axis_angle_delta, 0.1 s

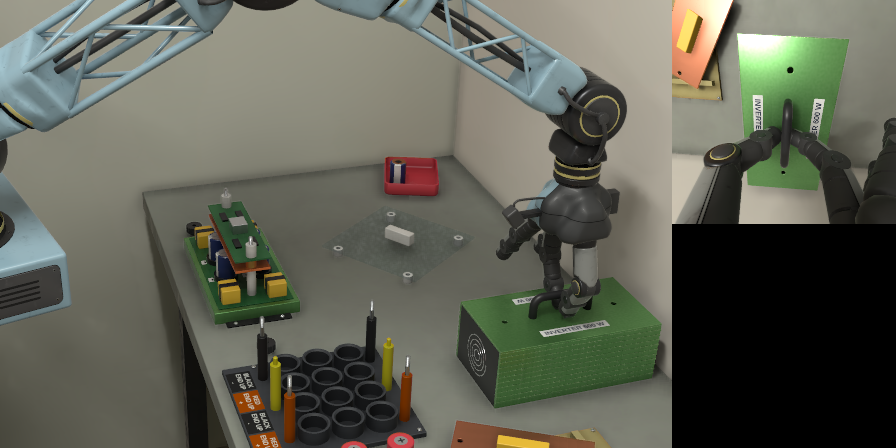R 776 -380 118, -1 -4 -100, 22 97 -4, 1, tips 0 -15 176, 30 125 157, 0 9 179, -30 125 157. Base. Camera -180 -1329 922, 46 75 -47, 86 -52 2

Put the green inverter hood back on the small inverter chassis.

position: 0.0 0.0 0.0; gripper: 0.0; thumb: 0.0 0.5 0.0; index: 0.0 0.0 0.0; middle: 0.0 0.1 -0.1; ring: 0.0 0.1 0.0
base: 0.0 0.0 0.0
